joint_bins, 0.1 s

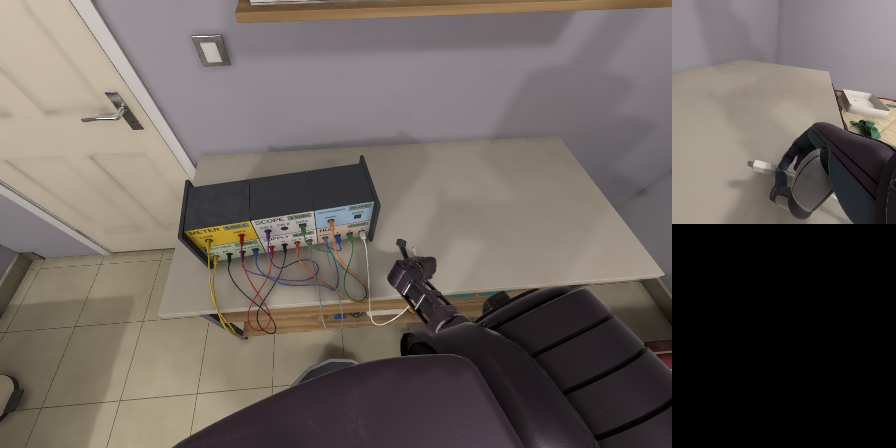R joints -6 20 -9 69 -32 -60 152, 359 -397 821, 54 -16 -83, -35 -94 -4, 0, tips 14 28 90, 17 40 91, 5 37 57, -8 34 52, -17 33 47. Torso joints 894. Base. Head -21 58. Camera 115 -28 1601, 50 -19 -85, -36 -93 0

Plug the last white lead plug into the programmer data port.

120 135 132 149 157 127 119 0 128 130 127 128 127 127 128 128 127 128 128 128 128 128 127 128 128 128 128 128 128
